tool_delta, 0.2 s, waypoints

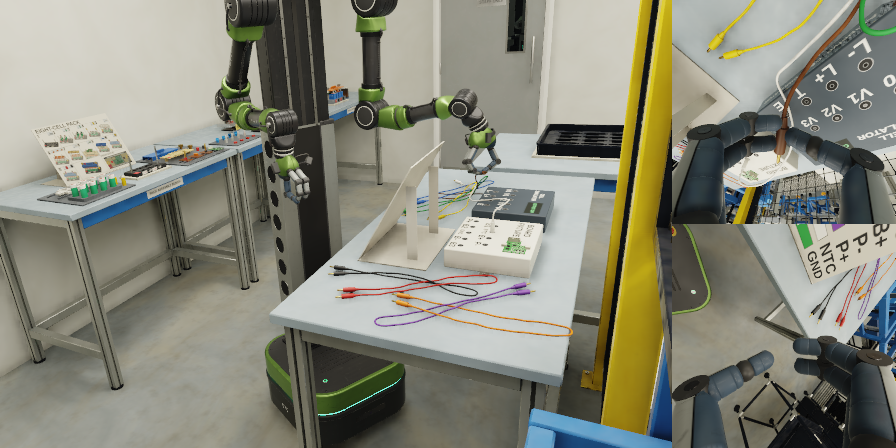R -140 499 1483, 30 84 -45, 46 -55 -70, 18, tips 0 -19 130, 12 17 131, -12 17 131. L 433 505 1648, -7 96 -27, 95 14 27, 5, tips 0 10 127, 12 -10 131, -12 -14 129. Base. Camera 1505, -3 36 93, 100 7 0

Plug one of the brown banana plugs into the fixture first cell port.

R500500500500500500501t500500500i500500500m500500500 L472476501521468479495t500495497i500507496m500503499 B500500500
